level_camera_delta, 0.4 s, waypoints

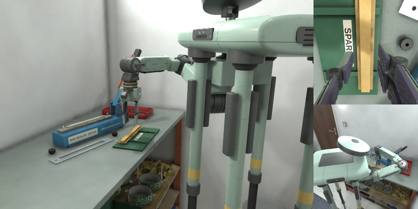R -115 348 1121, -1 100 0, -96 -1 28, 36. Base. Camera 436, 0 24 97, 100 -1 0

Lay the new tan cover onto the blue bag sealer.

R501550502499499499501 B500500500
